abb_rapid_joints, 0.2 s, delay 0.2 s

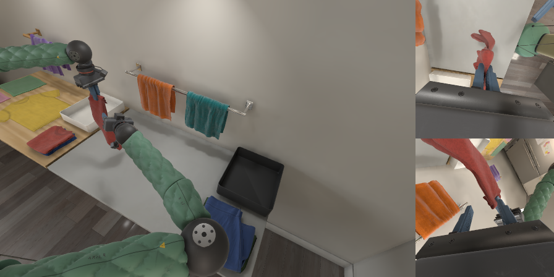R joints 94 54 -100 121 -121 6 -128, 742 -31 421, 42 89 -20, -80 46 38, 55. L joints 98 36 -83 99 -81 98 -28, 788 98 451, -1 -5 -100, -100 3 1, 6. Torso joints 738. Base. Camera 288 -693 1011, 66 26 -70, 45 -89 9
T_ROB_R: MoveAbsJ [94.4,53.8,-99.7,121.4,-120.5,5.6,-128.0], vmax, fine, tool0;
T_ROB_R: g_MoveTo 54.8;
T_ROB_L: MoveAbsJ [97.8,36.2,-83.3,98.6,-80.6,97.6,-28.1], vmax, fine, tool0;
T_ROB_L: g_MoveTo 6.3;
Set_torso [738.1];
Set_base [0.0,0.0,0.0];

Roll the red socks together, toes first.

T_ROB_R: MoveAbsJ [94.5,51.0,-100.5,118.8,-127.9,-0.9,-136.7], vmax, fine, tool0;
T_ROB_L: MoveAbsJ [96.7,36.0,-82.0,98.1,-80.1,97.7,-40.8], vmax, fine, tool0;
T_ROB_L: g_MoveTo 5.2;
